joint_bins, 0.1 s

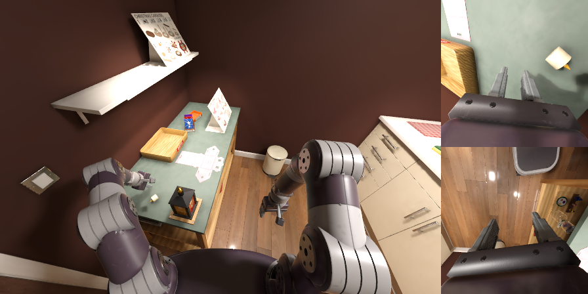R joints 8 8 43 114 -1 15 -9, 325 -225 155, -1 -1 -100, -5 100 0, 71. L joints 37 48 35 64 60 25 -17, 529 440 86, 47 -11 -88, -84 24 -48, 31. Torso joints 798. Base. Camera 26 3 859, 73 2 -68, 2 -100 0

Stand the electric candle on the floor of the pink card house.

128 128 128 128 128 128 128 193 136 129 127 133 135 139 144 106 128 128 128 128
